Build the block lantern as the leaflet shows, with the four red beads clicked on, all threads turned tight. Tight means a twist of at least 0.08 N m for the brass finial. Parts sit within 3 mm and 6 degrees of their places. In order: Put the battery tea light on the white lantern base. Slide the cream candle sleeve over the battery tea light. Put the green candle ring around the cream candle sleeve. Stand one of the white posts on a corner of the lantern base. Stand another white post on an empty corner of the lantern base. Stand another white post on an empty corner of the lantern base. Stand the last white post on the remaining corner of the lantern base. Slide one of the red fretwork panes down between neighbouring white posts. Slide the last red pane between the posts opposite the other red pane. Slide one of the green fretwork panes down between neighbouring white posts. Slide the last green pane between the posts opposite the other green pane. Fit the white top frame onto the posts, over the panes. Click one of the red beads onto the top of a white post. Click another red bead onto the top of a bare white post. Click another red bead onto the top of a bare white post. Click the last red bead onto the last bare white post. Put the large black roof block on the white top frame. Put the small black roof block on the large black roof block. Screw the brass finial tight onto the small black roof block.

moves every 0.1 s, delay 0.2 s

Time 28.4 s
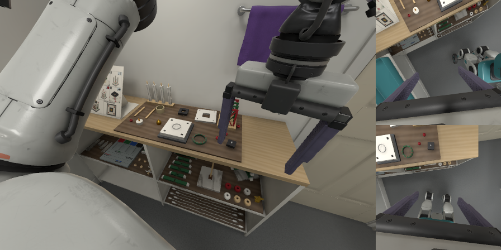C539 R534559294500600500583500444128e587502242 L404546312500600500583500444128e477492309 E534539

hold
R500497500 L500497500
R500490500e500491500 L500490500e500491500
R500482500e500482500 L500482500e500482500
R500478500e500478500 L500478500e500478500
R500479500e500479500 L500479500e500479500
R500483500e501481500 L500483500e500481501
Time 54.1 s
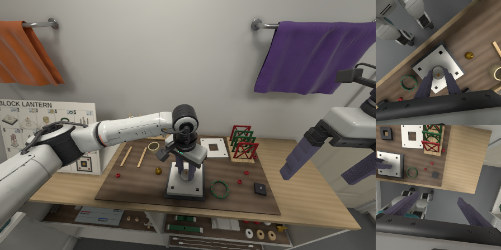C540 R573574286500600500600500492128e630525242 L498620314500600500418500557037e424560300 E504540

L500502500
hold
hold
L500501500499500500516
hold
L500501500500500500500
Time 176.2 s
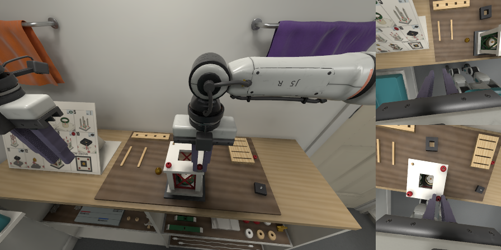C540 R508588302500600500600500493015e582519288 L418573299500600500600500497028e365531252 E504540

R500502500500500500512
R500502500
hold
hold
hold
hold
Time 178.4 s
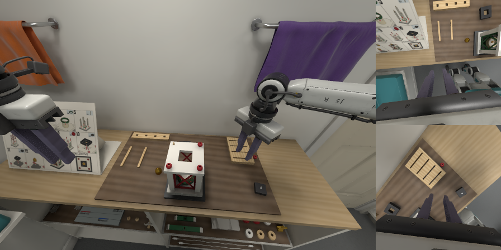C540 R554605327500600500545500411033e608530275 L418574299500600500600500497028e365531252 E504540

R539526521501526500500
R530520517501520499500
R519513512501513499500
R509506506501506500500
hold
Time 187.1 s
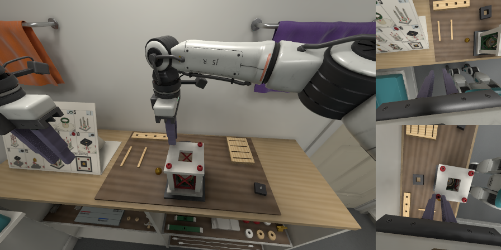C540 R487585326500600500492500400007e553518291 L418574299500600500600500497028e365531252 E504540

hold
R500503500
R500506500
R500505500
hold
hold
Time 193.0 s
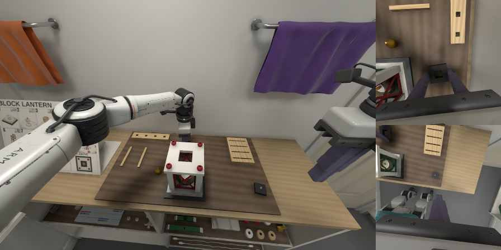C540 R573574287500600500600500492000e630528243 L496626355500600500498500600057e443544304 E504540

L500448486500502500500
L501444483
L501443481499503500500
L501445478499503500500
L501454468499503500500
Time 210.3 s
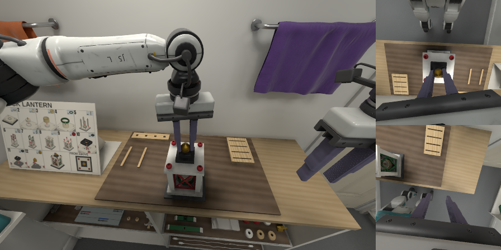C540 R573574287500600500600500492050e630530244 L497581314500600500400500495027e424518300 E504540

L500502500500557500500
L500502500500559500500
L500502500500559500500
L500502500500559500500
L500502500500559500500
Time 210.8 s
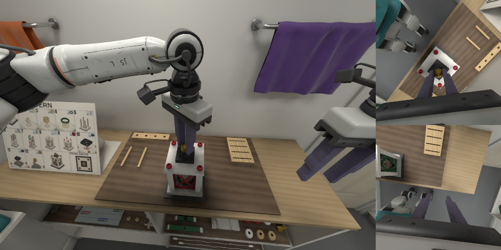C540 R573574286500600500600500492050e630530244 L497581314500600500442500581027e424522301 E504540

L500502500500558500500
L500502500500558500500
L500502500500559500500
L500502500500559500500e502504501
L500502500500559500500
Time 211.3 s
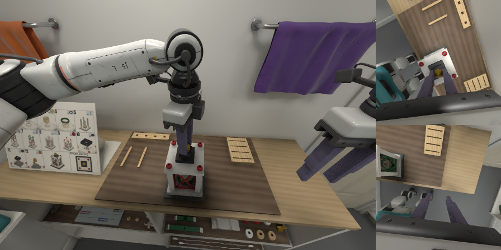C540 R573574286500600500600500492050e630530244 L497581314500600500546500589027e424526302 E504540

L500502500500559500500
L500502500500558500500
L500502500500558500500e500494499
L500502500500559500500
L500502500500559500500
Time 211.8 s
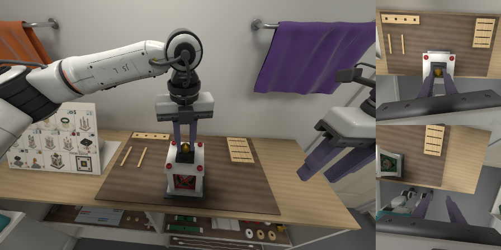C540 R573573286500600500600500492050e630529244 L497581314500600500600500499027e425529302 E504540

L500502501500557500500
L500502500500546500500e499501500
L500502500500533500500
L500502500500518500500
hold
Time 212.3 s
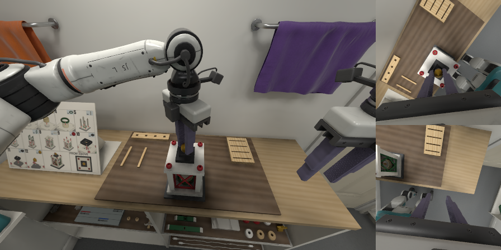C540 R573573287500600500600500492050e630529244 L497581314500600500555500417027e424528302 E504540

hold
L500502500500501500510
L500502500500501500509
hold
hold
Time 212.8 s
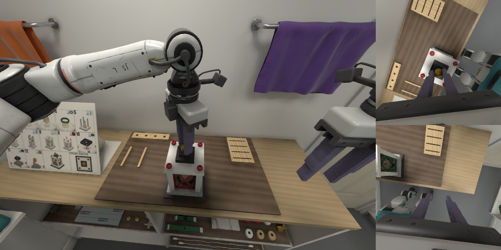C540 R573573287500600500600500492050e630529244 L497581314500600500546500411027e424528302 E504540

L500500500500498500500
L500499500500488500500
L500499500500476500500
L500499500500463500500
L500499500500452500500
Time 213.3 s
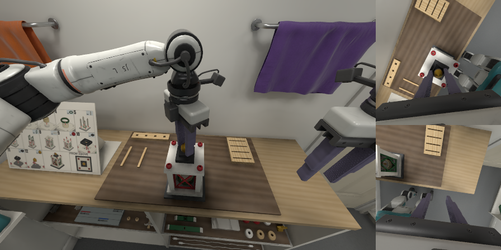C540 R573573286500600500600500492050e630529244 L497581314500600500557500418036e424528302 E504540

L500500500500447500500
L500500501500446500500
L500500501500446500500
L500500500500446500500
L500500499500447500500e499492498
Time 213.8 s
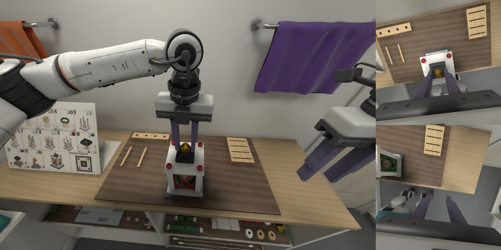C540 R573573286500600500600500492050e630529244 L497581314500600500600500497036e424526302 E504540

L500500499500447500500
L500500500500446500500
L500500501500446499500
L500500500500446499500
L500500500500446500500
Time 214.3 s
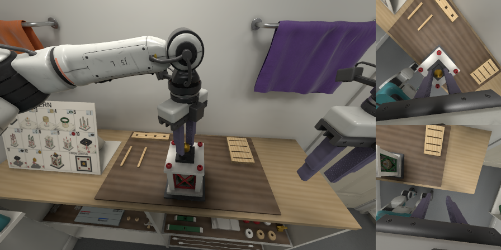C540 R573573286500600500600500492050e630529244 L497580314500600500555500584036e424522301 E504540

L500500500500446500500e500488497
L500500500500447500500
L500500500500447500500
L500500500500446500500
L500500500500446500500
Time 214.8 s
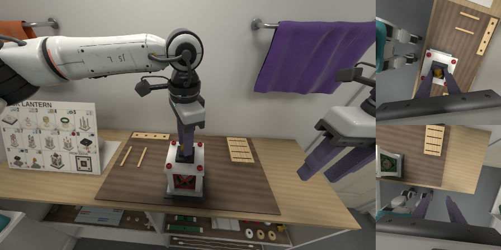C540 R573573287500600500600500492050e630529244 L497581314500600500457500590036e424518300 E504540

L500499500500446500500
L500500500500446500500
L500500500500447500500
L500500500500447500500
L500500500500446500500e502487495
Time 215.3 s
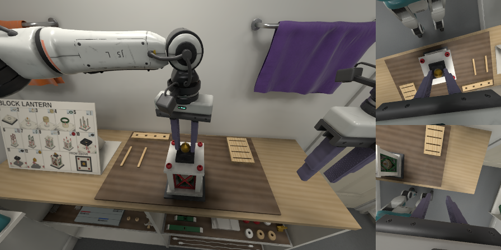C540 R573573286500600500600500492050e630529244 L497581314500600500400500509036e424514298 E504540

L500500500500446500500
L500500499500448500500
R500500500 L500500500500458500500
L500500500500470500464
L501500500500484500500
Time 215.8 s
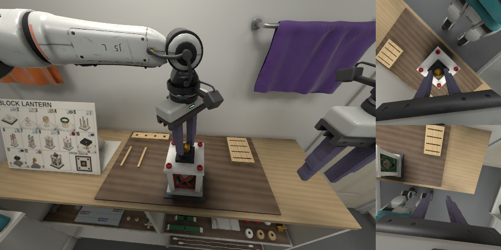C540 R573573286500600500600500492050e630529244 L497581314500600500438500422036e424508296 E504540

L500500500
L500500500500499500500
hold
hold
L500500500500502500500
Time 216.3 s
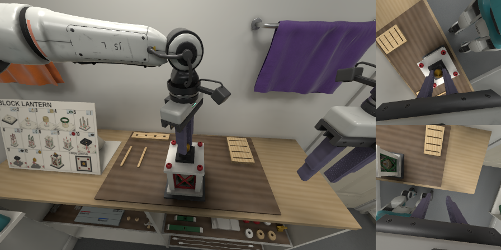C540 R573573286500600500600500492050e630529244 L497581314500600500455500410027e425506295 E504540

L500500500500512500500
L500500500500524500500
L500500500500538500500
L500500501500549500500
L500500500500553500500
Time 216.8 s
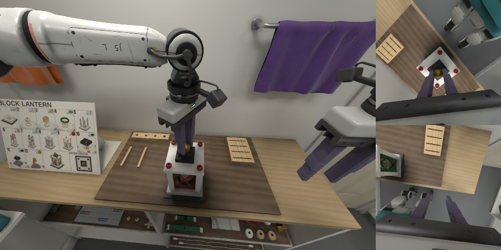C540 R573573286500600500600500492050e630529244 L497580314500600500434500425027e424507296 E504540

L500500500500554500500
L500500500500554500500
L500500500500554500500e500507503
L500500500500554500500
L500500500500554500500
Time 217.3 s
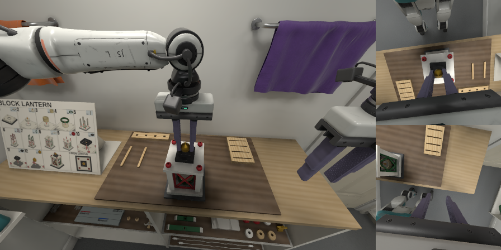C540 R573573286500600500600500492050e630529244 L497581314500600500401500517027e424514298 E504540

L500500500500554500500
L500500500500554500500
L500500500500554500500
L500500500500554500500
L500500500500555500500e500505501
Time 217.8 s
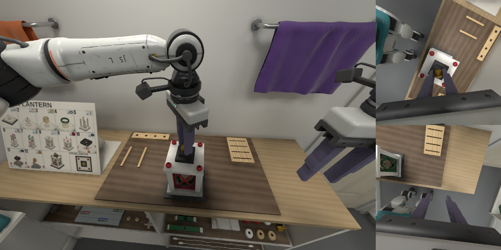C540 R573573286500600500600500492050e630529244 L497581314500600500464500593027e424519300 E504540

L500500500500555500500
L500500500500554500500
L500500500500554500500
L500500500500554500500
L500500499500554500500
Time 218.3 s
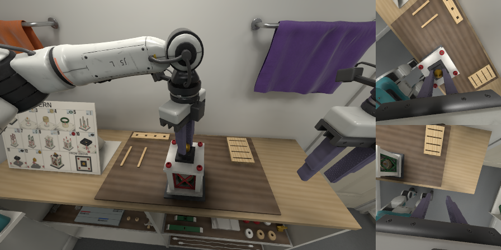C540 R573573286500600500600500492050e630529244 L497581314500600500562500579027e424522301 E504540

L500500500500554500500
L500500500500554500500
L500500500500554500500e502502501
L501500500500555501500
L501500500500555500500
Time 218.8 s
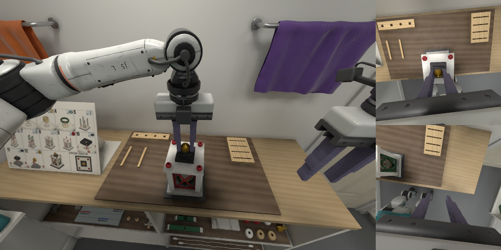C540 R573573286500600500600500492050e630529244 L497581314500600500599500488027e424527302 E504540

L500500500500552500500
L499500500500542500500
L500500499500531500500
L501500500500517500500
hold
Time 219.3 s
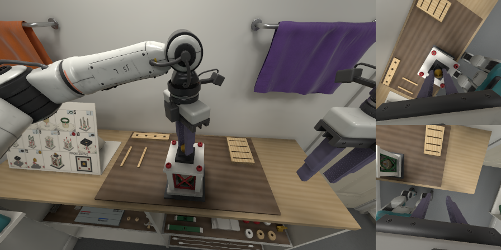C540 R573574286500600500600500492050e630530244 L497581314500600500551500414027e425529302 E504540

L500500500
hold
hold
L500500500500500500510
L500500500500500500509
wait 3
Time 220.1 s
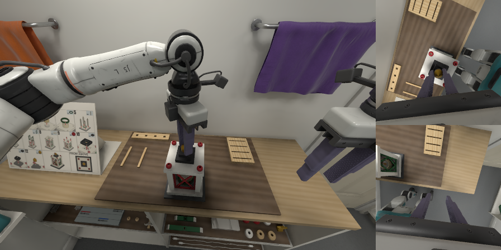C540 R573574286500600500600500492050e630530244 L498581314500600500543500410027e425529302 E504540

hold
L500500500500498500500
L500500500500489500500
L500500500500477500500
L500500500500462500500
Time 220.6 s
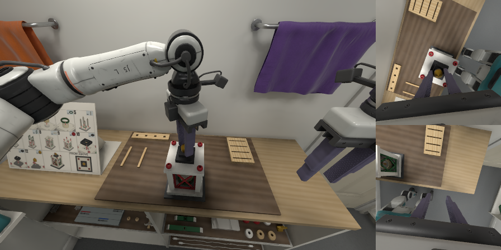C540 R573574286500600500600500492050e630530244 L498581314500600500544500410036e425529302 E504540

L500500500500451500500
L500500500500447500500e498491498
L500500500500446500500
L500499500500446500500
L500500500500446500500
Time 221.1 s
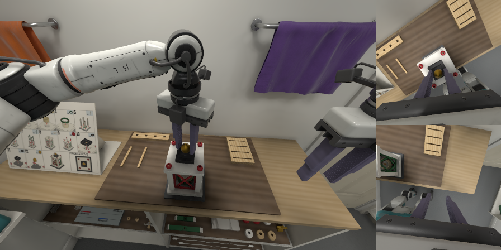C540 R573573286500600500600500492050e630529244 L498581314500600500593500463036e424527302 E504540

L500500500500445500500
L500500500500445500500
L500500500500446500500
L500500500500446500500
L500500500500446500500
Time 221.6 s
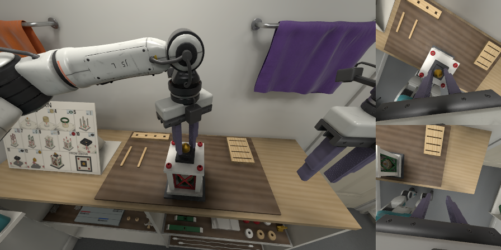C540 R573573286500600500600500492050e630529244 L498581314500600500579500561036e424523301 E504540

L500500500500446499500e499492498
L500500500500446499500
L500500500500446500500
L500500500500446500500
L500500500500446500500e500489497
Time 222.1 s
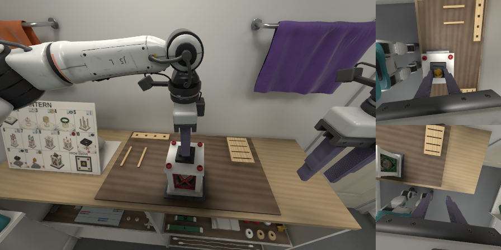C540 R573573286500600500600500492050e630529244 L498581314500600500488500599036e424520300 E504540

L500500500500445500500
L500500500500445500500
L500500500500446500500
L500500500500446500500
L500499500500446500500
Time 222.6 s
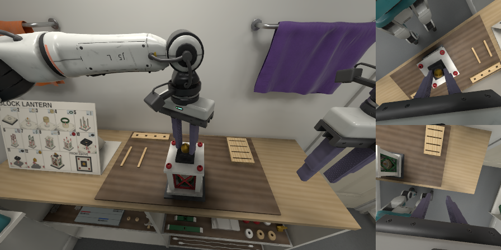C540 R573574286500600500600500492050e630530244 L498581314500600500408500540036e424515299 E504540

L500500500500446500500
L500500500500446500500e502487495
L500500500500448500500
L500499500500457500500
L500500500500469500464
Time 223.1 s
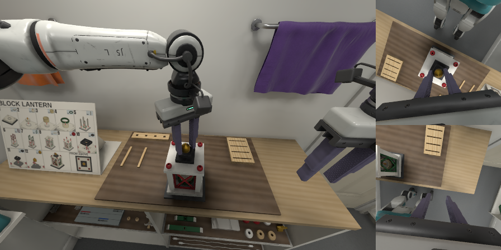C540 R573574286500600500600500492050e630530244 L498581314500600500419500442036e424510297 E504540

L500500500500484500500
hold
hold
L500500500500500500500
hold
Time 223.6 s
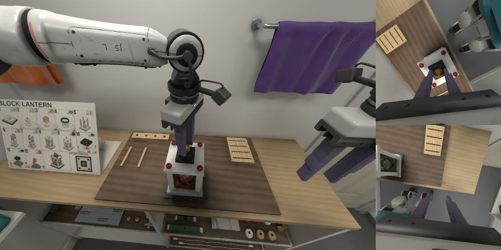C540 R573573286500600500600500492050e630529244 L497581314500600500455500411029e425507296 E504540

L500500500500502500500
L500500500500512500500
L500500500500523500500
L500500500500537500500
L500500500500549500500
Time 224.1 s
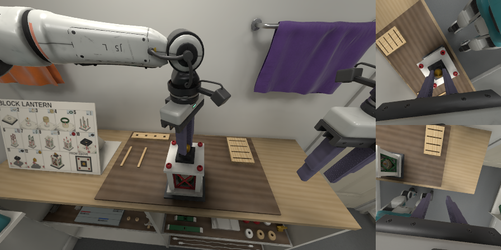C540 R573573286500600500600500492050e630529244 L497581314500600500449500414027e425507296 E504540

L500500500500553500500
L500501500500554500500
L500500500500554500500
L500500500500554500500
L500501500500554500500e500506502
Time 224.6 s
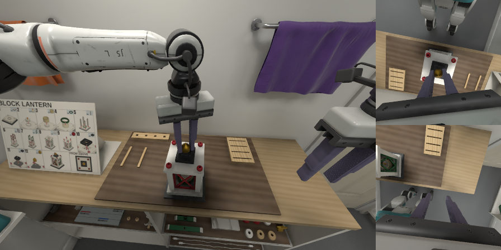C540 R573573286500600500600500492050e630529244 L498581314500600500401500485027e424513298 E504540

L500500500500554500500
L500500500500555500500
L500501500500555500500
L500500500500554500500
L500500500500554500500
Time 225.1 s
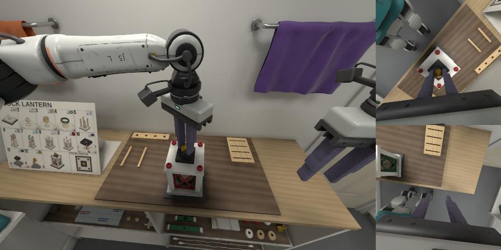C540 R573573286500600500600500492050e630529244 L498581314500600500437500578027e424517300 E504540

L500500500500554500500
L500501500500554500500
L500501500500554500500
L500501500500554500500e500504501
L500500500500554500500
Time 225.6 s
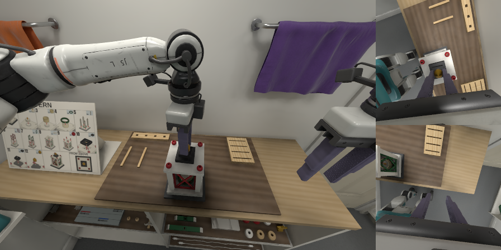C540 R573573286500600500600500492050e630529244 L497581314500600500534500594027e424522301 E504540

L500500500500555500500
L500500500500555500500
L500501500500554500500
L500501500500554500500
L500501500500554500500
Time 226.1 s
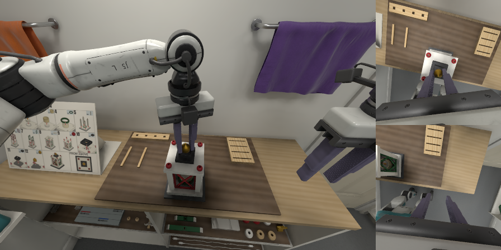C540 R573574286500600500600500492050e630530244 L497581314500600500598500518027e424526302 E504540

L500500500500554500500
L500500500500552500500
L500501500500543500500
L500501500500531500500e501499500
L500500500500517500500
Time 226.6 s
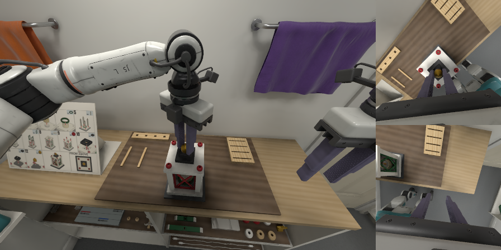C540 R573574286500600500600500492050e630530244 L497581314500600500567500426027e425529302 E504540

hold
hold
L500500500500500500510
hold
hold
hold
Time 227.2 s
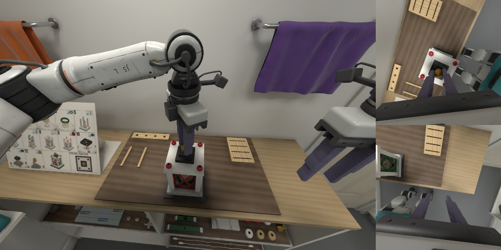C540 R573573286500600500600500492050e630529244 L497581314500600500543500410027e425529302 E504540

hold
hold
L500500500500498500500
L500500500500488500500
L500500500500476500500
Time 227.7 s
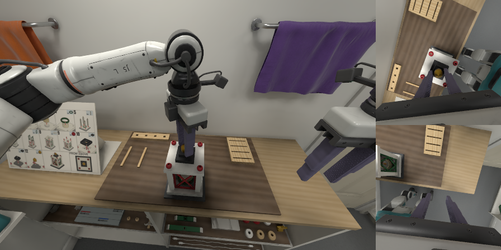C540 R573573286500600500600500492050e630529244 L497581314500600500543500410037e425529302 E504540

L500500500500462500500
L500500500500452500500
L500500500500447500500
L500500500500446500500
L500500500500446500500
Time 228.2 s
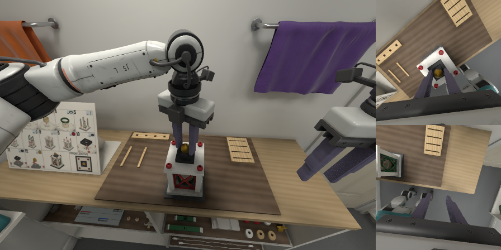C540 R573573286500600500600500492050e630529244 L497581314500600500589500454037e425528302 E504540

L500500500500446500500
L500500500500446500500e498492498
L500500500500445499500
L500500500500445499500
L500500500500446500500
